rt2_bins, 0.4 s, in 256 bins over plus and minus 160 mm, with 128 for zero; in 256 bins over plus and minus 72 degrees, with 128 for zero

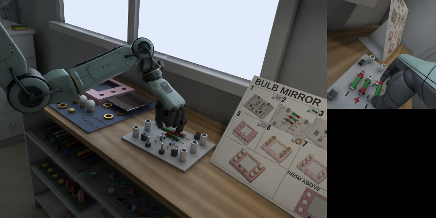R 592 -232 65, -1 0 -100, 10 -99 0, 28, tips 20 24 149, 19 89 150, 8 52 82, -13 49 73. Base. Camera -21 -716 498, 69 58 -43, 67 -74 9

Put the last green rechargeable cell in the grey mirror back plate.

0 128 126 122 128 128 127 226 128 128 128 128 128 128 128 128 128 128 128 128 128 128 128
